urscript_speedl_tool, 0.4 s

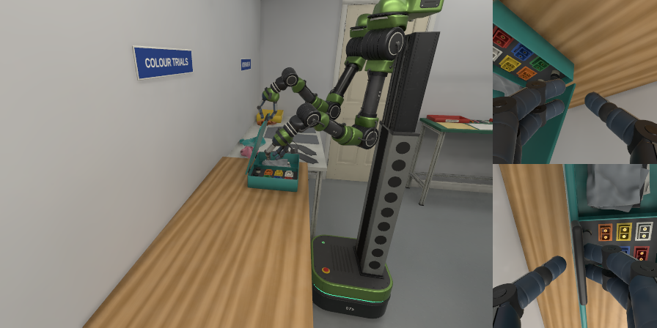R 103 293 1367, -21 98 4, 96 21 -20, 16, tips 0 -17 146, 12 16 147, -12 16 147. L 113 393 1032, -29 85 44, -84 0 -54, 19, tips 0 19 146, 12 -18 147, -12 -18 147. Base. Camera 1494, 0 38 92, 100 0 0

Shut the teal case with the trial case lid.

speedl(in_tool([0.002, 0.086, 0.010, 0.18, 0.01, 0.00]), a=5) # right
rq_move(223) # right
set_thumb([0.000, 0.000, 0.000]) # right
set_index([0.000, 0.000, 0.000]) # right
set_middle([0.000, 0.000, 0.000]) # right
speedl(in_tool([0.000, 0.000, 0.000, 0.00, 0.00, 0.00]), a=5) # left
rq_move(217) # left
set_thumb([0.000, 0.000, 0.000]) # left
set_index([0.000, 0.000, 0.000]) # left
set_middle([0.000, 0.000, 0.000]) # left
set_base([0.000, 0.000, 0.000])
